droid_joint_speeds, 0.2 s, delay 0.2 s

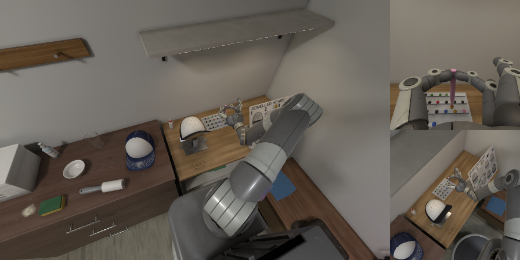R joints 68 72 21 105 -32 -84 107, 643 -363 956, 100 -7 0, -7 -100 1, 3, tips 0 -17 158, 30 94 176, 0 9 161, -30 95 176. Torso joints 849. Camera 9 128 1710, 56 -23 -80, -38 -93 0

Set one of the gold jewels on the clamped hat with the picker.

[0.14, -0.29, -0.12, 0.24, -0.75, -0.50, 0.41, 1.00, 0.000, 0.000, 0.000, 0.000, 0.000, 0.000, 0.000, 0.000, 0.000, 0.000, 0.000, 0.000, -0.001]
